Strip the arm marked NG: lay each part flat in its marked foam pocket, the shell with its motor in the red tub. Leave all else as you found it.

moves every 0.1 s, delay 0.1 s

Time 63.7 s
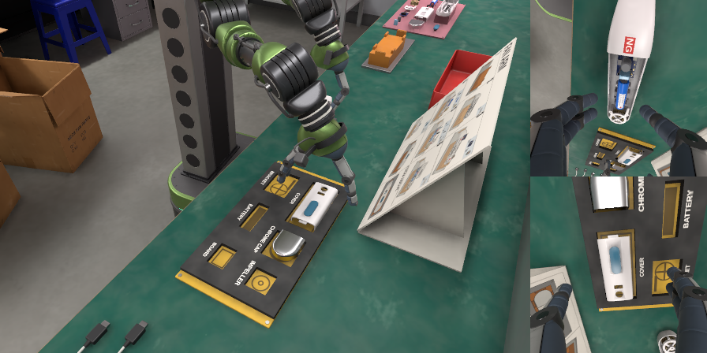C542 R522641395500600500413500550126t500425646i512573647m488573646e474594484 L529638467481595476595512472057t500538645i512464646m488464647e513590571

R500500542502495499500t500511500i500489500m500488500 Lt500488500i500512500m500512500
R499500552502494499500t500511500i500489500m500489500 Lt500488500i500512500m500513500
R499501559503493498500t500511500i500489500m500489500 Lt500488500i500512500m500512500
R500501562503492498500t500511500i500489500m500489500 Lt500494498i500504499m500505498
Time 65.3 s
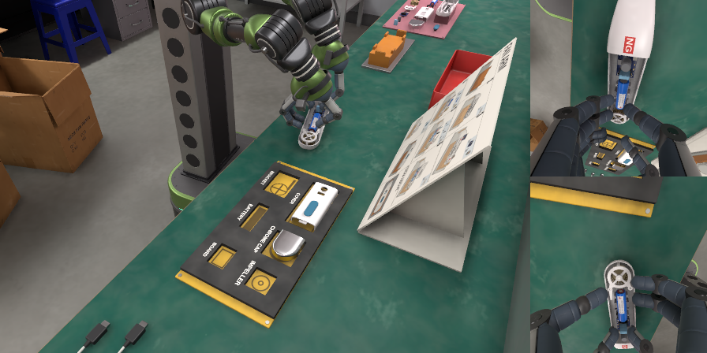C542 R523643448504599509404502529032t500476628i512525629m488525629e457601520 L529638467481595476595512472013t500515646i512486646m488486646e513590571

hold
R499504501499501500500 L500505501
R499510502 L500515501
R500516503499502499500 L501521501
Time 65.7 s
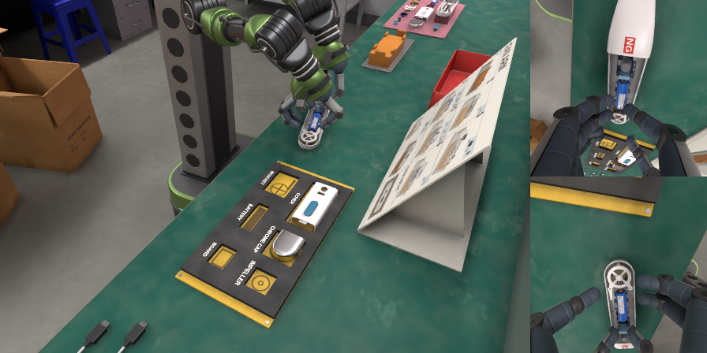C542 R523644448504600509404502529043t500469629i512530630m488530630e457600520 L529639467481595476595512472013t500515646i512486646m488486646e513590571

R500518503 L500522501
R500516502 L500516501
R500512502
R500507502
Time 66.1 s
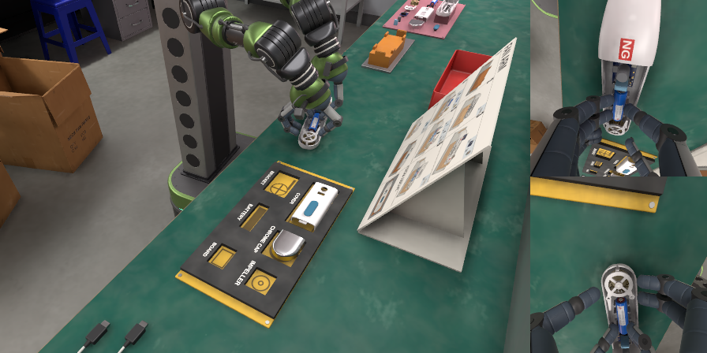C542 R523650449505600508405503531044t500469629i512530630m488530630e456600521 L530646467481595476595512472013t500515646i512486646m488486646e513590571

hold
hold
hold
Rt500505500i500495500m500495500 L499504502
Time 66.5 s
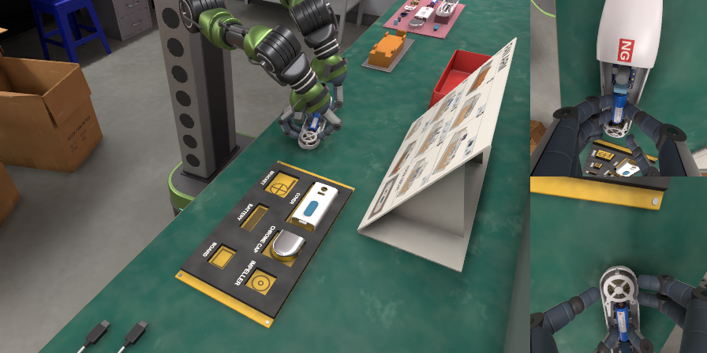C542 R523651449505600508405503531044t500469629i512530630m488530630e456600522 L530646467481595476595512472013t500515646i512485646m488486646e513590571

Rt500512500i500488500m500488500 L499508502
Rt500512500i500488500 L498511503
Rt500504498i500497499m500498499 L498512503t500501500
Rt500502497i500498498m500498498
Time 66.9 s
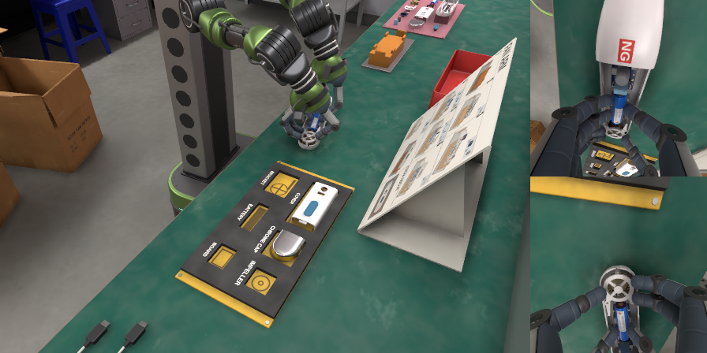C542 R523651449505600508405503531026t500479630i512522631m488522631e456600522 L530647467482595475595511472013t500515645i512484646m488486646e513590571

R500499500t500506498i500495498m500494498 L498511503501501501500i500502501
Rt500506499 Lt500497499i500503499m500502499
R500497500t500507498i500494498 Lt500496499m500503499
Rm500493498 Lm500503499
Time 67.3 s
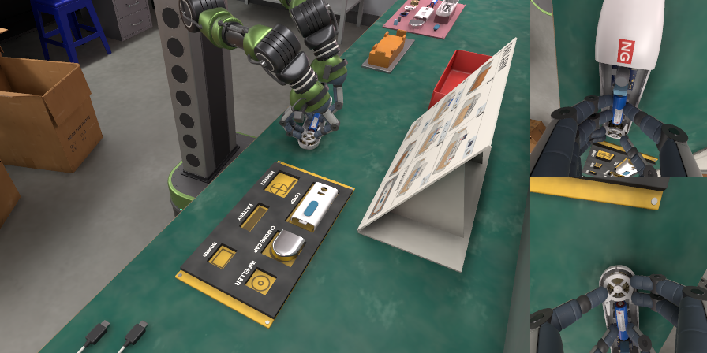C542 R523651449505600508405503531026t500479629i512522631m488522631e456600522 L530647467481595476595512471012t500514644i512484646m488486646e513590571

Rt500508496i500493497m500493497 Li500504500
Rm500492497
hold
Rt500510495i500492496m500491496
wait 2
R500498500t500511494i500490496m500490496
hold
Rt500512493i500490495m500489495
hold
Rt500513493i500489495m500488495
hold
R500497500t500514492i500488494m500487494
R500497500500500500500
R500496500t500515491i500487493
R500495500
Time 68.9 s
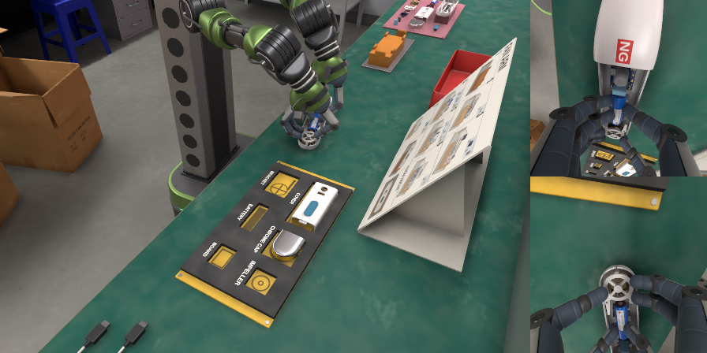C542 R523651449505600508405502530026t500479629i512522631m488522631e456600521 L530647467481595476595512472010t500513643i512483645m488488645e513590571

R500494499t500516490i500486493m500486493
R500493499
R500492499t500517489m500485492
R500494500t500517490i500484492
R499497501
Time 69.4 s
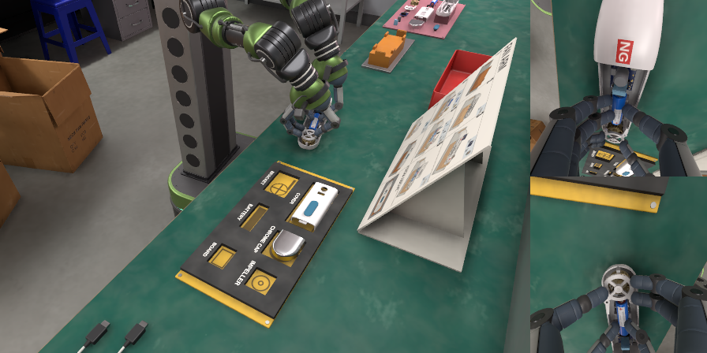C542 R523648448506600508405503530026t500479629i512522631m488522631e456600521 L530647467481595475595512472010t500513644i512483646m488488645e513590571

R499496501t500518489m500484492
R499494501 L498509503
R499492500t500519488i500483491m500483491 L498503503
R499491499 L499497502
